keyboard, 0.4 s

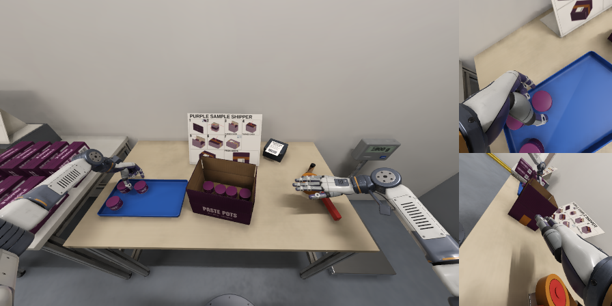R 352 562 331, -27 96 8, -92 -28 28, 28, tips 56 104 75, 27 143 97, 4 150 106, -17 144 98, -39 120 88. L -457 615 459, 25 94 -25, -15 -21 -96, 47, tips 15 -4 125, 15 -90 126, 6 -44 74, -10 -40 66, -21 -39 59. Base. Head 0 43. Camera 688, 0 68 73, 100 0 0

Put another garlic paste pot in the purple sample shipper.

L> d1 f30 s1 e1 x11 thumb 0 -5 -1 index 0 4 -1 middle -1 0 -1 ring 0 0 -1 little 0 -1 0
